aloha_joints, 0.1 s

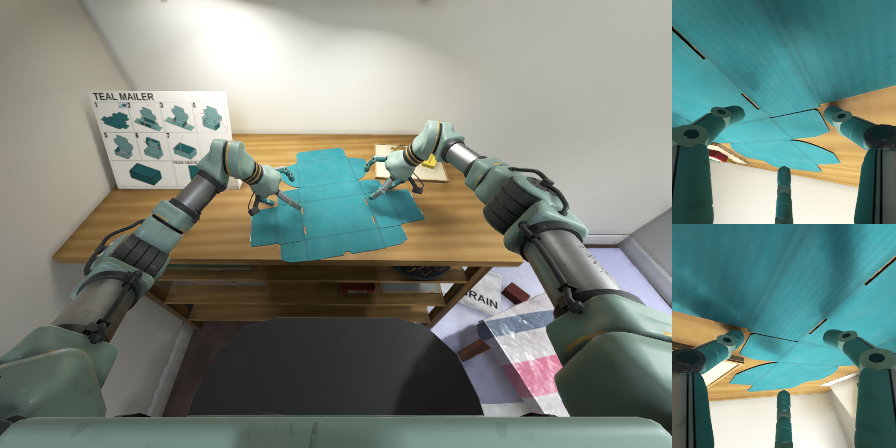R joints 74 21 -73 42 -104 74 71, 715 -135 43, 25 49 -84, -25 87 43, 100, tips 0 -58 147, 50 29 147, -50 29 147. L joints 55 28 -45 79 -147 89 108, 659 156 43, 38 -37 -85, -11 89 -44, 100, tips 0 58 146, 50 -29 147, -50 -29 147. Torso joints 358. Base. Head 0 50. Camera 106 1 568, 64 0 -77, 0 -100 0
[0.952, 0.493, -0.786, 1.383, -2.564, 1.549, 1.890, 0.70, 0.000, 0.058, 0.146, 0.050, -0.029, 0.147, -0.050, -0.029, 0.147, 1.290, 0.359, -1.274, 0.733, -1.816, 1.290, 1.240, 0.70, 0.000, -0.058, 0.147, 0.050, 0.029, 0.147, -0.050, 0.029, 0.147, 0.358, 0.000, 0.000, 0.000, -0.001, 0.871]

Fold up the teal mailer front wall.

[0.910, 0.521, -0.786, 1.477, -2.586, 1.559, 1.941, 0.70, 0.000, 0.058, 0.147, 0.050, -0.029, 0.147, -0.050, -0.029, 0.147, 1.259, 0.428, -1.283, 0.909, -1.849, 1.259, 1.367, 0.71, 0.000, -0.059, 0.147, 0.051, 0.029, 0.147, -0.051, 0.029, 0.147, 0.358, 0.000, 0.000, 0.000, 0.000, 0.871]
